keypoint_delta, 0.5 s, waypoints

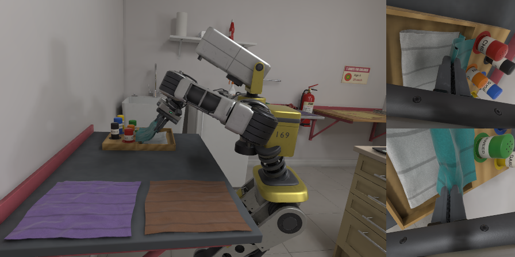R -181 278 1218, -54 84 -9, -83 -55 -13, 2. L -152 276 1025, -55 83 -8, -82 -55 -13, 3. Base. Camera 363, 2 25 97, 100 -6 0

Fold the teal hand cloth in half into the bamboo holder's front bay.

R503503499495497501503502503 L503504500496497500504502501 B500500500
